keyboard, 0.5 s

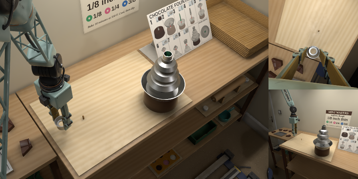R -272 1086 730, 0 100 0, 79 0 -62, 57. Base. Camera 1187, 3 77 64, 100 -4 0

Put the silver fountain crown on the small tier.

> d89 r71 w39 x9
